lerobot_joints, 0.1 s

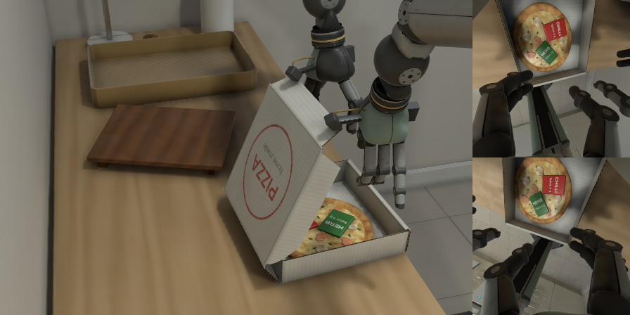R joints 117 35 -118 121 -57 20 -119, 433 -100 188, -10 21 -97, 40 -89 -23, 60, tips 0 -40 145, 23 38 147, 0 38 147, -23 102 129. L joints 113 33 -113 123 -53 13 -93, 424 38 190, -3 -31 -95, -9 -95 31, 59, tips 0 39 145, 23 -38 146, 0 -38 146, -23 -100 131. Torso joints 792. Base. Camera 840 849 791, -18 -81 -56, -97 22 -1
{"right_j1.pos": 117.0, "right_j2.pos": 35.4, "right_j3.pos": -117.8, "right_j4.pos": 120.6, "right_j5.pos": -57.3, "right_j6.pos": 19.6, "right_j7.pos": -118.5, "right_grip.pos": 47, "right_thumb_x.pos": 0.0, "right_thumb_y.pos": -39.7, "right_thumb_z.pos": 145.1, "right_index_x.pos": 23.0, "right_index_y.pos": 38.5, "right_index_z.pos": 147.1, "right_middle_x.pos": 0.0, "right_middle_y.pos": 37.8, "right_middle_z.pos": 146.6, "right_ring_x.pos": -23.0, "right_ring_y.pos": 102.4, "right_ring_z.pos": 128.8, "left_j1.pos": 113.0, "left_j2.pos": 32.8, "left_j3.pos": -112.7, "left_j4.pos": 123.2, "left_j5.pos": -52.8, "left_j6.pos": 12.6, "left_j7.pos": -93.3, "left_grip.pos": 47, "left_thumb_x.pos": 0.0, "left_thumb_y.pos": 38.8, "left_thumb_z.pos": 144.5, "left_index_x.pos": 23.0, "left_index_y.pos": -37.6, "left_index_z.pos": 146.4, "left_middle_x.pos": 0.0, "left_middle_y.pos": -37.8, "left_middle_z.pos": 146.4, "left_ring_x.pos": -23.0, "left_ring_y.pos": -100.3, "left_ring_z.pos": 131.3, "t1.pos": 792.5, "forward.pos": 0.0, "left.pos": 0.0, "turn_left.pos": 0.0}

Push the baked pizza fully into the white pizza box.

{"right_j1.pos": 117.1, "right_j2.pos": 35.3, "right_j3.pos": -117.8, "right_j4.pos": 120.6, "right_j5.pos": -57.3, "right_j6.pos": 19.6, "right_j7.pos": -118.4, "right_grip.pos": 48, "right_thumb_x.pos": 0.0, "right_thumb_y.pos": -40.1, "right_thumb_z.pos": 145.3, "right_index_x.pos": 23.0, "right_index_y.pos": 39.1, "right_index_z.pos": 147.5, "right_middle_x.pos": 0.0, "right_middle_y.pos": 38.2, "right_middle_z.pos": 146.6, "right_ring_x.pos": -23.0, "right_ring_y.pos": 102.5, "right_ring_z.pos": 128.6, "left_j1.pos": 113.8, "left_j2.pos": 35.0, "left_j3.pos": -112.5, "left_j4.pos": 124.8, "left_j5.pos": -52.5, "left_j6.pos": 11.3, "left_j7.pos": -94.0, "left_grip.pos": 52, "left_thumb_x.pos": 0.0, "left_thumb_y.pos": 43.8, "left_thumb_z.pos": 144.5, "left_index_x.pos": 23.0, "left_index_y.pos": -42.6, "left_index_z.pos": 146.4, "left_middle_x.pos": 0.0, "left_middle_y.pos": -41.9, "left_middle_z.pos": 146.4, "left_ring_x.pos": -23.0, "left_ring_y.pos": -103.2, "left_ring_z.pos": 128.5, "t1.pos": 792.5, "forward.pos": 0.0, "left.pos": 0.0, "turn_left.pos": 0.0}
